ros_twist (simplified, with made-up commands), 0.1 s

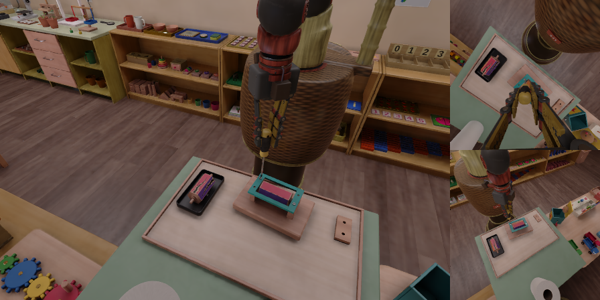R 381 31 939, -1 0 -100, -70 71 1, 24. Camera 853 170 1312, -67 -36 -65, -47 88 0

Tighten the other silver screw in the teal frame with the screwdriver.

twist: {linear: {x: 0.010, y: 0.006, z: -0.001}, angular: {x: 0.02, y: -0.08, z: 2.24}}
gripper: {position: 0.015}
